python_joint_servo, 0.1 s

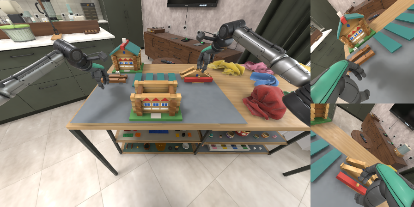R joints 102 30 -68 48 64 -69 17, 766 -265 123, 0 1 -100, 100 0 0, 33, tips 14 22 124, 24 71 126, 7 71 125, -10 40 66, -21 39 60. L joints 87 50 -61 85 59 -73 31, 676 273 75, -1 -1 -100, -100 0 1, 32, tips 14 -23 124, 24 -71 126, 6 -70 125, -10 -40 66, -21 -39 60. Torso joints 154. Base. Head 0 29. Camera 198 0 377, 73 0 -68, 0 -100 0
right.servo_j([1.786, 0.519, -1.181, 0.841, 1.125, -1.205, 0.294])
right.gripper.move(0.033)
right.move_thumb(0.014, 0.022, 0.124)
right.move_index(0.024, 0.071, 0.126)
right.move_middle(0.007, 0.071, 0.125)
right.move_ring(-0.010, 0.040, 0.066)
right.move_little(-0.021, 0.039, 0.060)
left.servo_j([1.523, 0.866, -1.060, 1.475, 1.037, -1.272, 0.543])
left.gripper.move(0.032)
left.move_thumb(0.014, -0.023, 0.124)
left.move_index(0.024, -0.071, 0.126)
left.move_middle(0.006, -0.070, 0.125)
left.move_ring(-0.010, -0.040, 0.066)
left.move_little(-0.021, -0.039, 0.060)
torso.move(0.154)
base.move(0.000, 0.000, 0.000)
head.move(-0.001, 0.500)

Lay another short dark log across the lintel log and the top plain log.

right.servo_j([1.765, 0.501, -1.171, 0.759, 1.126, -1.154, 0.232])
right.move_thumb(0.015, 0.022, 0.124)
right.move_index(0.024, 0.070, 0.125)
right.move_middle(0.007, 0.070, 0.125)
left.gripper.move(0.033)
left.move_thumb(0.015, -0.023, 0.124)
head.move(-0.004, 0.501)
